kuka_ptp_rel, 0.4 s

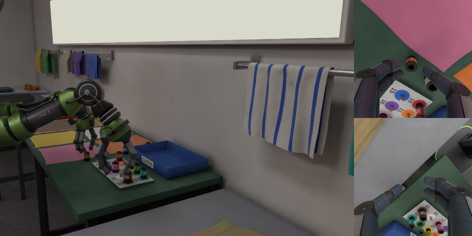R joints 22 -14 129 -12 -77 -164, 388 -371 133, 0 0 -100, -77 64 0, 38, tips 0 -28 145, 12 27 146, -12 27 146. L joints -25 -7 109 -33 -80 -124, 448 117 55, 0 0 -100, 85 53 0, 33, tips 0 25 145, 12 -24 146, -12 -24 146. Torso joints 717. Base. Camera 41 -1241 487, 53 82 -21, 84 -54 0

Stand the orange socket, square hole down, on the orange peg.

R: GRIP(38.4)
L: PTP_REL {A1 -0.05, A2 -0.20, A3 -2.82, A4 -0.39, A5 2.50, A6 1.75}
L: GRIP(34.1)
